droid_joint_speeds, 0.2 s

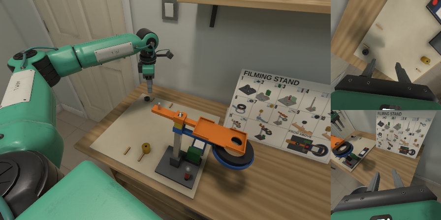R joints 58 98 -51 140 -81 40 -1, 441 -290 274, 55 55 -62, 71 -71 0, 36. L joints 92 65 -88 92 -89 94 -26, 594 456 183, -1 0 -100, -80 -60 1, 58. Torso joints 602. Base. Head 34 42. Camera 122 47 599, 61 42 -68, 56 -83 0

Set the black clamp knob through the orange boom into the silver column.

[0.00, 0.00, 0.00, 0.00, -0.01, 0.00, 0.00, 0.67, -0.23, -0.14, -0.04, -0.67, -0.11, -0.23, -0.24, 0.48, 0.002, 0.000, 0.000, 0.00, 0.00, 0.00]
